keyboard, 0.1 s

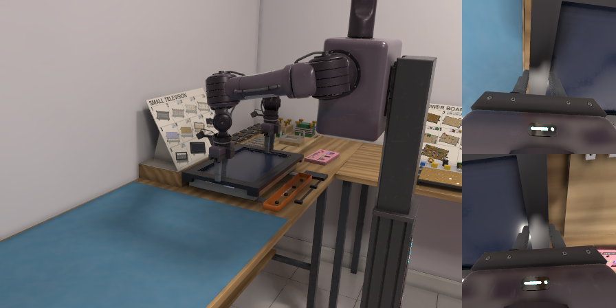R 191 552 1902, 0 100 0, 47 0 88, 40. L -17 550 1507, 0 100 0, 47 -1 88, 40. Base. Camera 604, 1 29 96, 100 -3 0

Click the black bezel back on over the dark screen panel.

R> f3 w1 x10 L> f2 w1 x10
